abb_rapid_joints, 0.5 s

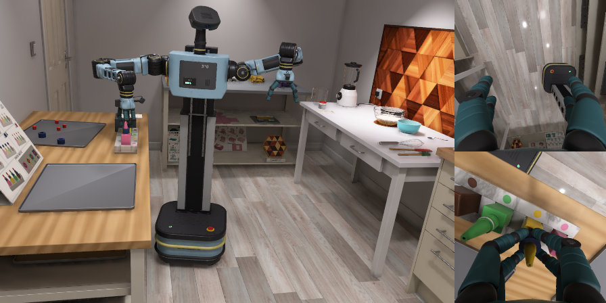R joints 74 72 -76 116 85 -92 6, 420 -305 950, -1 -2 -100, 80 60 -2, 4, tips 19 -10 129, 19 10 129, -19 13 130, -19 -13 130. L joints 1 108 15 105 112 -100 110, 388 419 1123, 0 0 -100, 0 -100 0, 112, tips 19 66 131, 19 -66 131, -19 -66 131, -19 66 131. Torso joints 703. Base. Camera 2204 143 1482, -94 2 -33, 0 100 7
T_ROB_R: MoveAbsJ [73.9,71.9,-75.6,115.6,84.8,-92.4,5.7], vmax, fine, tool0;
T_ROB_R: g_MoveTo 3.6;
T_ROB_R: Set_thumb [19.0,-9.6,129.1];
T_ROB_R: Set_index [18.6,10.2,129.4];
T_ROB_R: Set_middle [-18.6,13.4,130.2];
T_ROB_R: Set_ring [-18.6,-12.6,130.0];
T_ROB_L: MoveAbsJ [0.6,108.3,15.1,105.3,112.1,-99.5,109.6], vmax, fine, tool0;
T_ROB_L: g_MoveTo 111.7;
T_ROB_L: Set_thumb [18.6,66.1,131.1];
T_ROB_L: Set_index [18.6,-66.1,131.0];
T_ROB_L: Set_middle [-18.6,-66.1,131.0];
T_ROB_L: Set_ring [-18.6,66.1,131.0];
Set_torso [702.6];
Set_base [0.0,0.0,0.0];

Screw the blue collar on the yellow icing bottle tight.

T_ROB_R: MoveAbsJ [72.0,71.9,-73.5,115.0,85.4,-92.6,57.1], vmax, fine, tool0;
T_ROB_R: g_MoveTo 0.6;
T_ROB_R: Set_thumb [18.2,-0.6,125.2];
T_ROB_R: Set_index [18.6,-4.9,122.0];
T_ROB_R: Set_middle [-18.6,-3.7,122.5];
T_ROB_R: Set_ring [-18.6,3.7,122.3];
Set_base [-0.1,-0.1,0.0];
